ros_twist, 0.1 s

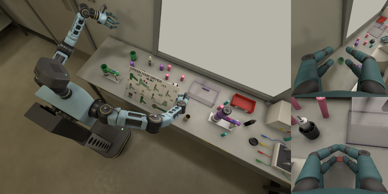R 549 -590 833, 73 7 -68, 10 -100 0, 0, tips 19 -7 127, 19 3 125, -19 14 130, -19 -14 130. L 681 82 1230, 56 -56 -60, -71 -71 0, 30, tips 19 23 131, 19 -23 131, -19 -23 131, -19 23 131. Base. Camera -41 -573 1997, 35 21 -91, 47 -88 -2

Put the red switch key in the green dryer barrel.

right_twist: {linear: {x: -0.054, y: -0.100, z: 0.148}, angular: {x: 0.00, y: 0.00, z: 0.00}}
right_gripper: {position: 0.000}
right_thumb: {thumb_x: 0.000, thumb_y: -0.061, thumb_z: 0.031}
right_index: {index_x: 0.000, index_y: 0.101, index_z: 0.041}
right_middle: {middle_x: 0.000, middle_y: 0.101, middle_z: 0.050}
right_ring: {ring_x: 0.000, ring_y: -0.091, ring_z: 0.050}
left_twist: {linear: {x: 0.000, y: 0.000, z: 0.000}, angular: {x: 0.00, y: 0.00, z: 0.00}}
left_gripper: {position: 0.030}
left_thumb: {thumb_x: 0.000, thumb_y: 0.000, thumb_z: 0.000}
left_index: {index_x: 0.000, index_y: 0.000, index_z: 0.000}
left_middle: {middle_x: 0.000, middle_y: 0.000, middle_z: 0.000}
left_ring: {ring_x: 0.000, ring_y: 0.000, ring_z: 0.000}
cmd_vel: {linear: {x: 0.000, y: 0.000}, angular: {z: 0.00}}
